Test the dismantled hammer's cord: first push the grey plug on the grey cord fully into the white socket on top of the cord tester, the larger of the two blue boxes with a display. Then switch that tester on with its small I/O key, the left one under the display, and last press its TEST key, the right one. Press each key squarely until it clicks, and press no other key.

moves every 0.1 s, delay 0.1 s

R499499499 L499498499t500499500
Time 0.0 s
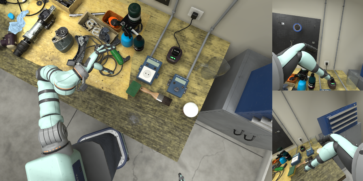C580 R535693188469537588594497534080t513490603i518589604m503590605e508731092 L478667310589545510490539409081t513510603i518411604m503411605e388709306

L499498503501500500500t500494501i500506501m500506500
L499499510504500499500t500489501i500511501m500512500
L500500522507500499500t500485501i500512501m500512500
R499498499 L500501535510499499500t500487500i500511500m500512500
L499503545513499498500t500495500i500503500m500502500
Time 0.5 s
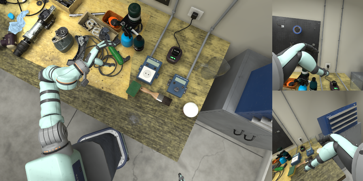C580 R535693188469537588594497534080t513490603i518589604m503590605e508731092 L478667317589544513490546412062t513497605i518423606m503422605e389714306

L498505549513498496500t501480498i500514499m500508499
L496508549511497495500t500498500i500503500m500504500
L493511549510496495500t500488499i500506500m500505500
L491515548508494494500t499507500i500497500m500501500
L490518546505492492500
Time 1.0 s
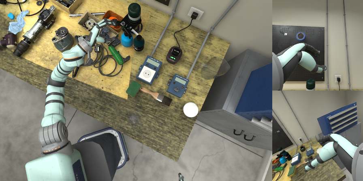C580 R535693188469537588594497534080t513490603i518589604m503590605e508731092 L477672346591533526498564423040t513484604i518432606m504430605e392729301

L488522543501489490500t500507500
L486525541498486489500
L485529537495482488500
L484532532491480487500
L484534526489478486500
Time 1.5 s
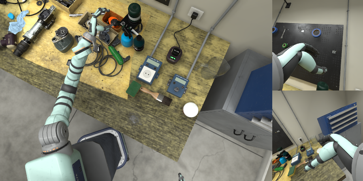C580 R534693188469537588594497534080t513490603i518589604m503590605e508731092 L470687370586517548530559425048t513491604i518430605m504430605e403745294

L484534520487476486500e563522471
L484534514485475487500e565512470
L483534509485474488500e565503470
L483534504484474489500e561495472
L483535500483474490500e555489475
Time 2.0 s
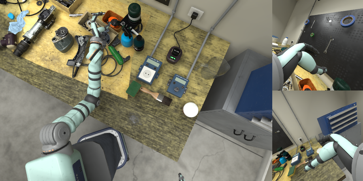C580 R535693188469537588594497534080t513490603i518589604m503590605e508731092 L460707381561516577572528437049t513491604i518430605m504430605e435755278

L481536495483474491500
L480537490483474492500
L479538485483475494500
L478538481483476496500
L477537476485479497500
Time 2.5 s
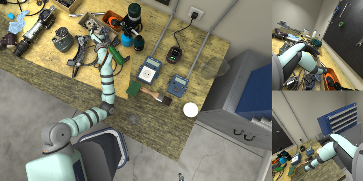C580 R535693188469537588594497534080t513490603i518589604m503590605e508731092 L450729377526537589596503471049t513491604i518430605m504430605e458749266

L476536472487482498500e508501484
L477534470488485500500e503505483
L479533470490488501500
L482532477493491501500
L487530489495494500500
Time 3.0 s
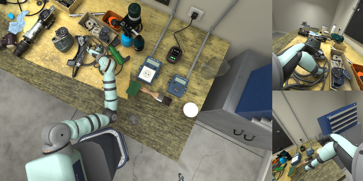C580 R535693188469537588594497534080t513490603i518589604m503590605e508731092 L439750362503556583600500497049t513491604i518430605m504430605e462750256

L493524498497497500500
L496517503
L497509503
hold
hold
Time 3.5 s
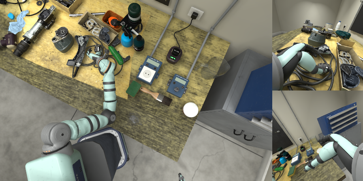C580 R535693188469537588594497534080t513490603i518589604m503590605e508731092 L436761362499559581600500501049t513491604i518430605m504430605e459753254

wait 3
L499497500
hold
L499498499
hold
hold
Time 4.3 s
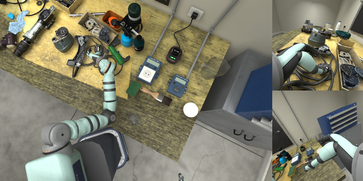C580 R535693188469537588594497534080t513490603i518589604m503590605e508731092 L436760362499559581600500501049t513491604i518430605m504430605e459752254

L499504502t500499500i500501500m500501500
L499510505
L500517509
L500521511
L499520508
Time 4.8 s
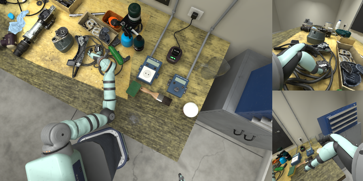C580 R535693188469537588594497534080t513490603i518589604m503590605e508731092 L436766365499559581600500501047t513490604i518431605m504431605e458753256

L499516504t500497500i500503500m500502500
L499511502t500495500i500505500m500505500
L499506500t500495500i500505500
L499503500t499495500i500505500m500505500
Li500505500m500505500
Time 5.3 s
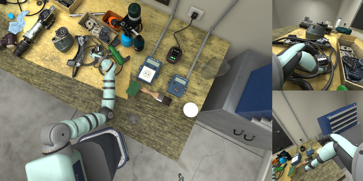C580 R535693187469537588594497534080t513490603i518589604m503590605e508731092 L437773366499558581600500501040t515488604i518435605m504435605e455755258

Li500501500
Lt498500500i500501500m500499500
Lt498488498i500508498m500503499
Lt500472493i499518495m500509497
Lt502458484i499527490m500514495
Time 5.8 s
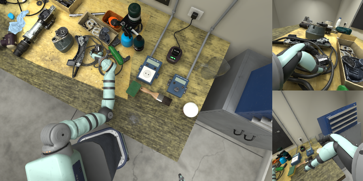C580 R535693187469537588594497534080t513490603i518589604m503590605e508731092 L436773366500558581600500501037t515487604i518438605m504438605e455755258

L499501500t503455480i499529489m500515495
L499497497
L498493494t502456479i500530488m501515495
L499489491t502456478i499531487m501516494
L500485488m501517494
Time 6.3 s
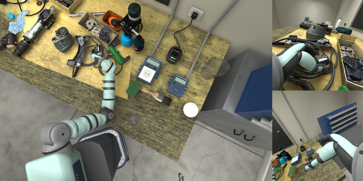C580 R535693188469537588594497534080t513490603i518589604m503590605e508731092 L436772365499559581600500501031t515483604i516440605m503440605e455755257

L500485488
L499489490
L499494495
hold
L499498499
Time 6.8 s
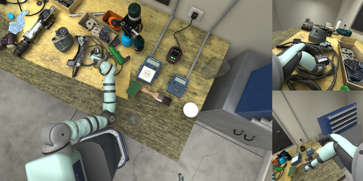C580 R535693188469537588594497534080t513490603i518589604m503590605e508731092 L436767361499559581600500501031t514483604i519440605m504440605e457755252

hold
hold
L501497498498502500500
L503495498495506500500
L506494497490511499500
L509492495487515499500
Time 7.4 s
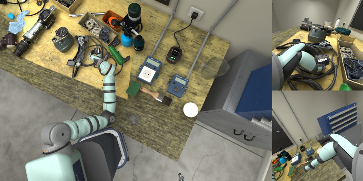C580 R535693188469537588594497534080t513490603i518589604m503590605e508731092 L437767360503562579600500496031t514483604i519440605m504440605e458754252

L512491494486519498500
L513491494485522497500e505495505
L513491494486524496500
L514491495488526495500
L515493494491528494500t506456478m500518493
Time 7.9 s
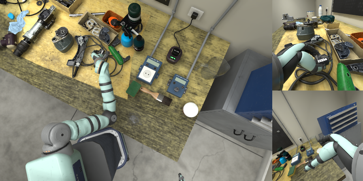C580 R535693188469537588594497534080t513490603i518589604m503590605e508731092 L445764357531579553591490461031t513483604i519440605m504439605e461751254

L515494494493529493500
L516496493496529492500
L517497493498529491500
L518498493501529490500e496498511
L519499493503528489500
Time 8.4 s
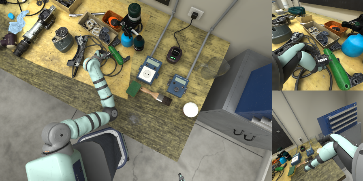C580 R535693188469537588594497534080t513490603i518589604m503590605e508731092 L455762353562577519556474421031t514483604i519440605m504440605e463747259

L519500492507528490500
L520500491510527491500
L521499491513526491500
L522499490516525492500
L523499490518523494500
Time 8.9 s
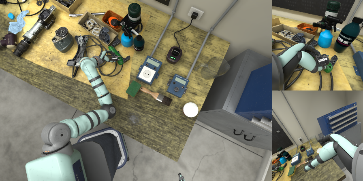C580 R535693188469537588594497534080t513490603i518589604m503590605e508731092 L467762347577564492504483401031t515483604i519440605m504440605e459749262

L522498490520522495500
L522497489522521497500
L522496489523520498500
L521493489524519499500e496504497
L520492489525518501500e499502498
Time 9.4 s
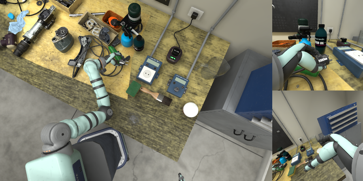C580 R534693188469537588594497534080t513490603i518589604m503590605e508731092 L480762342576563485463523410031t515484604i519440605m504440605e454755259

L520491489526517502500e499501499
L519490489525517503500e498501501
L519488489525517504500e499500502
L518488489526517504500e500499503
L518487489526517505500e501498503
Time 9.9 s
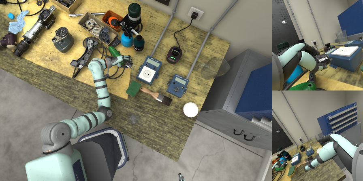C580 R535693188469537588594497534080t513490603i518589604m503590605e508731092 L490758336569572494437556446030t518484604i518441605m504442605e453755259

L518487489526516506500e501497504
L517488490526515507500e501497504
L517489490525515509500t497455478m500513494e502496504
L517489489525515510500e503496504
L516490489525515510500e504496503
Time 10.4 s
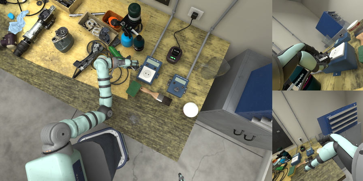C580 R535693188469537588594497534080t513490603i518589604m503590605e508731092 L500753332560579512421561498029t522484604i518441605m503444605e454754260

L516492489525515511500t495455478e504496502
L517492488525514513500e505496501
L518493488524513514500t494455478e505496500
L518495488524512516500e505496499
L518496489524511517500t493455478e499499502
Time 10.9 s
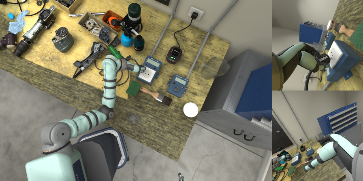C580 R534693188469537588594497534080t513490603i518589604m503590605e508731092 L509749326549580535416532543029t522484604i518441605m503444605e456752261

L518497488523510518500e489504510
L516499489520508518500e488503513
L513500490517507516500t492455478e496499508
L509500493511505511500
L505500496506502506500t491455478
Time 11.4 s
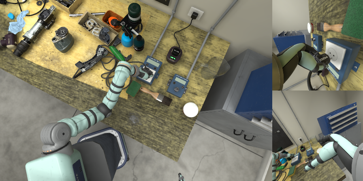C580 R534692188469537588594497534080t513490603i518589604m503590605e508731092 L518749322532573560422485561029t521484604i518441605m503444605e453753264

L502499498503501503500
hold
hold
hold
hold
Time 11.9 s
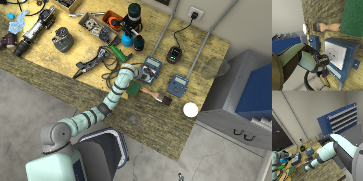C580 R535693188469537588594497534080t513490603i518589604m503590605e508731092 L519750321530572563424477561030t515484605i518441605m503442605e453753264

hold
Lt497455478i499530488m502516494
hold
hold
hold
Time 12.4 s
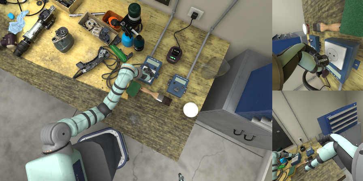C580 R535693188469537588594497534080t513490603i518589604m503590605e508731092 L519750321530572563424478561031t512484604i516441605m504441605e453753264

hold
hold
L499498498498496500500t502456479i501530487
L499498498496492499500
L500498497494490499500
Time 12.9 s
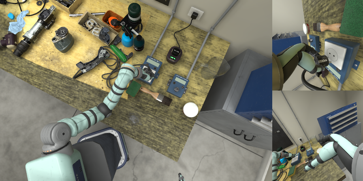C580 R535693188469537588594497534080t513490603i518589604m503590605e508731092 L519750321528573563423479560031t510484604i516441605m504440605e454753264

L500499497493489499500t503455479e501500499
L500499497493488498500e496502503
L499499498493488498500
L499499499494489498500t505455478
L499498498495491499500
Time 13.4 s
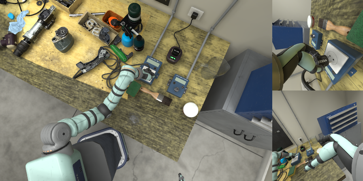C580 R535693188469537588594497534080t513490603i518589604m503590605e508731092 L519751320518580557411489544031t509484604i517441605m504440605e453754263

L499498498497495500500
hold
hold
L499498500503501499500
L500499500505502497500t506455478
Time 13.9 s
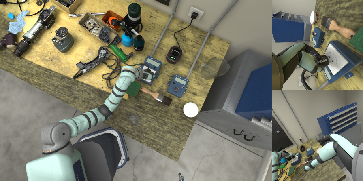C580 R535693188469537588594497534080t513490603i518589604m503590605e508731092 L519751320514583555407492536031t510484604i517441605m505440605e454754261

L500502500504502498500
L499504500
L499506500502501500500
L499505499e492503503
L500502499e494501504
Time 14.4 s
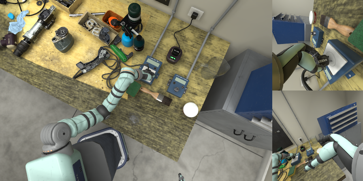C580 R535693188469537588594497534080t513490603i518589604m503590605e508731092 L519754321518579559408493537031t511484604i517441605m505440605e451756261

Le498500503
Lt506455478m499517493
hold
L499500499
L499503499
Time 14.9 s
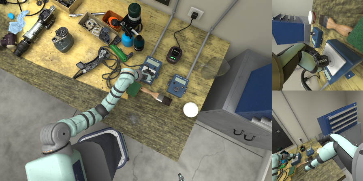C580 R535693188469537588594497534080t513490603i518589604m503590605e508731092 L519754320518579559408493538031t511484604i517441605m503441605e449757262

L500506500
L500508500
L500509501t507454478m502516494
L500509501
L500511501
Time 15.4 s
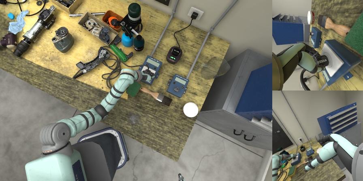C580 R534692187469537588594497534080t513490603i518589604m503590605e508731092 L519757320519578559408494538031t510485604i516442605m502441605e448758262

L500514502499500501500
L500516503
hold
L501512503
hold
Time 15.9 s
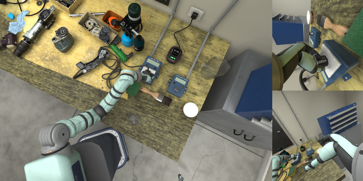C580 R534692187469536588594497534080t513490603i518589604m503590605e508731092 L519758320519578560407494538031t509485604i516442605m503441605e447758262

hold
L500506502
L500500501
L500497501
L500495500
L499495500
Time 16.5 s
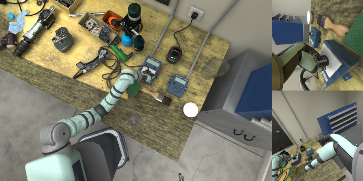C580 R535693188469537588594497534080t513490603i518589604m503590605e509731092 L519758320518579559408493538031t511485605i517442605m504441605e447758262

hold
hold
hold
L499498499t503463487i500523492m500512496
L500499499t500487498i500508498m500504499
Lt500501500i499500500m500499500
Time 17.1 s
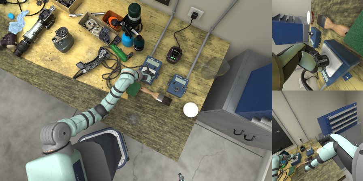C580 R535692188469537588594497534080t513490603i518589604m503590605e508731092 L519758320518579559408493538031t512485605i517442605m504441605e447758262

Lt500501500i499499500
L499500500t500501500i500498500m500498500
L499499500t500501500i500497500m500497500
L498493497t500504499i500494500m500494500
L497487494t501507499i500489500m500489500
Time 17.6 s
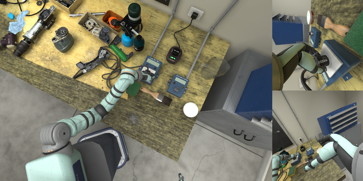C580 R535693188469537588594497534080t513490603i518589604m503590605e508731092 L519758320518579559408493538037t512489605i517439605m504439605e447758262

L496479491i500489500m500489500
L495473488t500503500i501493500m500494500e504495505
L495471486500501500500e505494506
L495472487
L496478490t500499500
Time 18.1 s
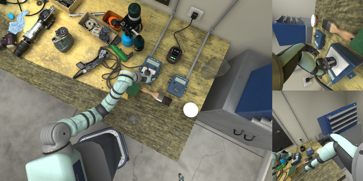C580 R535693188469537588594497534080t513490603i518589604m503590605e508731092 L517746315519579559408493538055t513495604i518428605m504427605e450756263

L498484493
L498491496
hold
hold
hold
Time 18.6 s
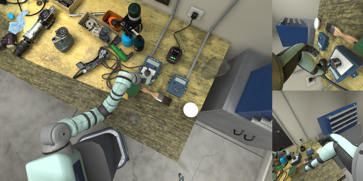C580 R535693188469537588594497534080t513490603i518589604m503590605e508731092 L516740312519579559408493539054t512494604i518427605m504427605e453754262

Lt504498501i500497500m500499500
Lt526484500i501484497m499490501
Lt544463489i502471491m500476500
Lt542445473i504462482m500459491
Lt516437462i503471483m500460484
Lt492450466i502484488m500470482
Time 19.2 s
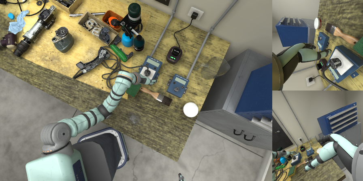C580 R535693188469537588594497534080t513490603i518589604m503590605e508731092 L516740312519579559408493539047t561453589i521393594m504394602e453754262

Li501494494
Lt489490494i499501501m500495495
Lt497504504i495519514m500517512
Lt495517510i492546522m500557516
Lt487529510i494565516m501582490
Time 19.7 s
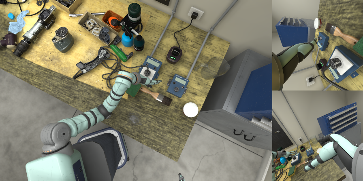C580 R535693188469537588594497534080t513490603i518589604m503590605e508731092 L516740312519579559408493539016t548417567i519394595m503384596e453754262

Lt476536502i498558505m502568465
Lt476532497i500534498m503534463
Lt483520495i501514497
Lt490512498i500504499m500502494
Lt496503497m500500495
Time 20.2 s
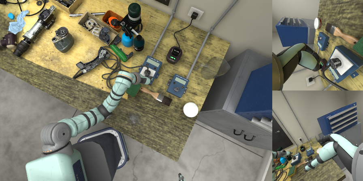C580 R535693188469537588594497534080t513490603i518589604m503590605e508731092 L516740312519579559408493539000t521459571i514457605m505463567e453754262

L500498503498500500500t498502498
L501497509495500499500i500502499
L502496520489499498500t499501499
L503495532482499497500t499501499
L504497537477498496500i500501500
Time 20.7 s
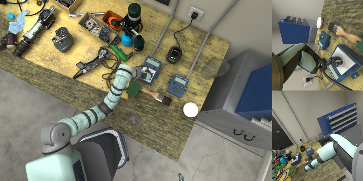C580 R535693187469537588594497534080t513490603i518589604m503590605e508731092 L518739318520586548408499538000t518462568i514460604m505463563e455751266

L504500538475497494500i500502500
L502503536475495493500i500501500
L501507532475494493500i500499500
L500513525479494494500
L499520516484495495500
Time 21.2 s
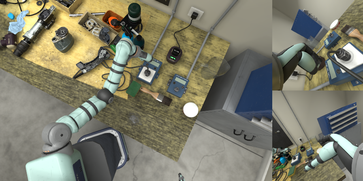C580 R535693188469537588594497534080t513490603i518589604m503590605e508731092 L521743336527596505407525526000t517463568i515461604m505463563e458734282

L498525509490496497500
L498527503i500499501
L498525498500499499500
L498517497e500506496
L498508498i500499500e501502498
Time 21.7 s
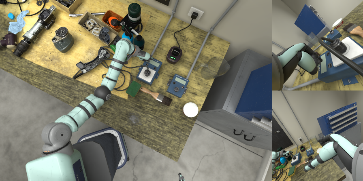C580 R535693188469537588594497534080t513490603i518589604m503590605e508731092 L520757339531595494407532518000t517463568i515461604m505463563e454734285

Le501500500
L499499499
Li500501500
hold
L498501497i500501500
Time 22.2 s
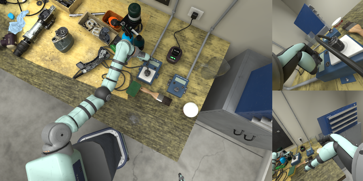C580 R535693188469537588594497534080t513490603i518589604m503590605e508731092 L520758339531595494407532518000t517463568i515460604m505463563e454735284

L496506495i500499500
L496510495
L497511497
L498510499i499499500
L499509499499500500500
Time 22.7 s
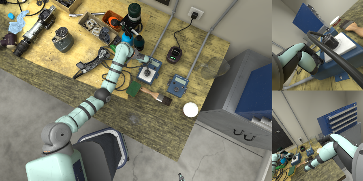C580 R535693188469537588594497534080t513490603i518589604m503590605e508731092 L519763338531595494407532518000t517463568i515462604m505463563e453738283

L499507499i499496501
L499507499
L500504499i500498501
L501498499i500498501
L502491498
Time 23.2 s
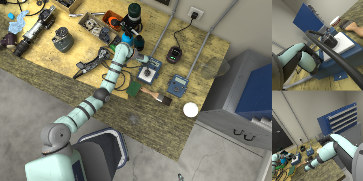C580 R534693187469537588594497534080t513490603i518589604m503590605e508731092 L519764338532595494407532517000t517463568i515461604m505463563e453738283

L505484497
L511483492
L520489487i500501500
L525495485
L522498487
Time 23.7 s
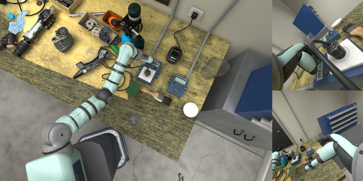C580 R534692188469537588594497534080t513490603i518589604m503590605e508731092 L526759334531595494407532518000t517463568i515460605m505463563e456736282

L514499491
L505499496
L500498498
hold
hold
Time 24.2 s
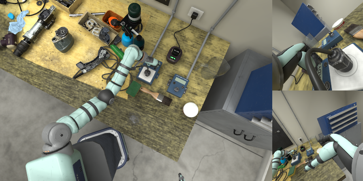C580 R535693188469537588594497534080t513490603i518589604m503590605e508731092 L532759331531595494407532518000t517463568i515460605m505463563e459735280

hold
hold
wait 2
L498503499501500500500
L498509499
L499510499
